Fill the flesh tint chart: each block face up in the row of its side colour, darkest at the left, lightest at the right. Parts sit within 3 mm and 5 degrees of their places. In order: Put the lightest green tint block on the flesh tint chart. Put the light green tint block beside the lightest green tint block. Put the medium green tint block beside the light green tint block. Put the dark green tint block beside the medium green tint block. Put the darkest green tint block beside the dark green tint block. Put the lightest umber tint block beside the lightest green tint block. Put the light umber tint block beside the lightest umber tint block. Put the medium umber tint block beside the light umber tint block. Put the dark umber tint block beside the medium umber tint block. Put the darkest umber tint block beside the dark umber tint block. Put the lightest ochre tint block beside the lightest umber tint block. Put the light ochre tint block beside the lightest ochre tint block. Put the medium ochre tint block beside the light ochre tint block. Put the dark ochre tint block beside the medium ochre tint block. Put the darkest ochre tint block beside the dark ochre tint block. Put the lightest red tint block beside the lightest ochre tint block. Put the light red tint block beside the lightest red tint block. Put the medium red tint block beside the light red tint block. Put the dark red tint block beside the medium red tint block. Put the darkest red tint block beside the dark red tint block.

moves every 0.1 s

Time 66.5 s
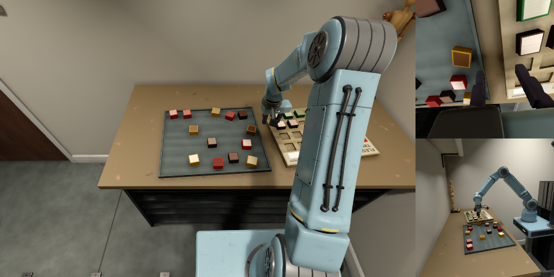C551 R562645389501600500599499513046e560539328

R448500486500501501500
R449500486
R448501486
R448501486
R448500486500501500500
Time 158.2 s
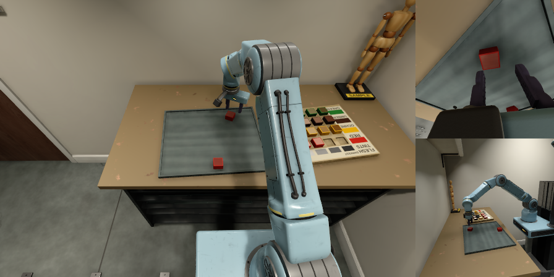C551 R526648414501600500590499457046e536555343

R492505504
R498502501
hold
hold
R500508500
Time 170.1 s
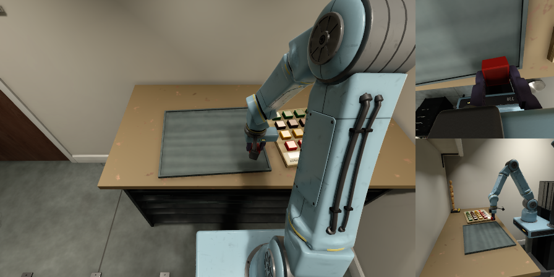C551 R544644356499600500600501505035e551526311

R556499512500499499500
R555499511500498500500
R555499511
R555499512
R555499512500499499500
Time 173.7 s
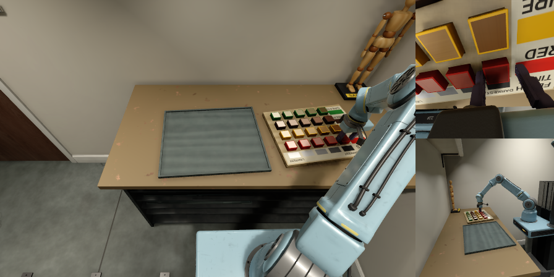C551 R636655375499600498599501514046e603553321

R498478499
R494471492
R487466485
R484460481
R484458481
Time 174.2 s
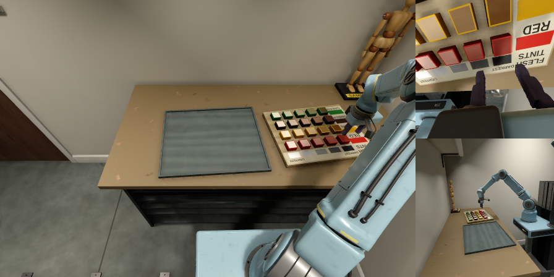C551 R631638370499600498599501514046e596541313

R486460484
R488465487
R491473490
R494482493
R498491497
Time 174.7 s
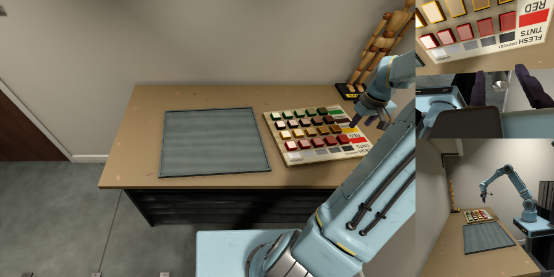C551 R626622363499600499599501514046e588531304

hold
hold
hold
hold
hold
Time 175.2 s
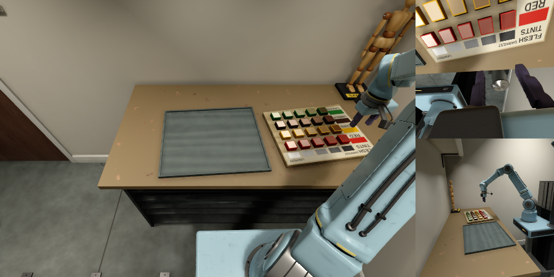C551 R626621363499600498599501514046e588530303

hold
hold
hold
hold
hold
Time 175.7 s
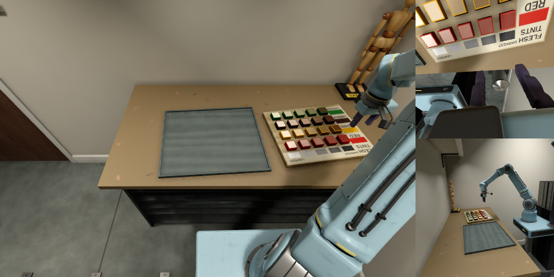C551 R626621363499600498599501514046e588530303

done
